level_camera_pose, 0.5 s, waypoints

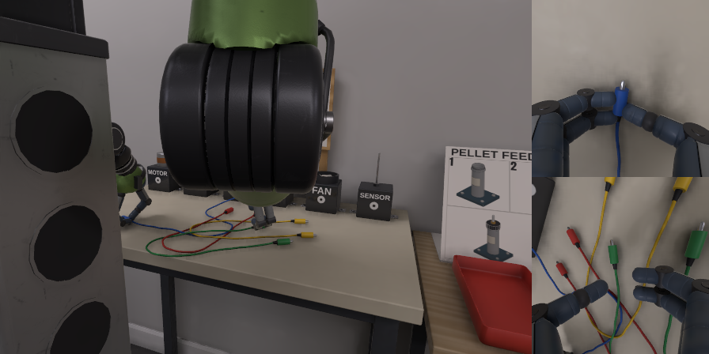R -19 264 733, -1 87 49, 41 45 -79, 26, tips 0 -22 130, 12 21 130, -12 21 131. L -345 310 795, -9 99 5, 49 0 87, 4, tips 0 10 126, 12 -12 130, -12 -10 130. Base. Camera 312, 0 22 97, 100 -2 0
R495566433499587549541545421026t500500500i500500500m500500500 L414577449491599505549500587004t500500500i500500500m500500500 B500500500

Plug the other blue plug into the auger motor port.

R495566433499587550541545421026t500499500m500501500 L417562459479598502560511579000t500484489i500516491m500514492 B499500500
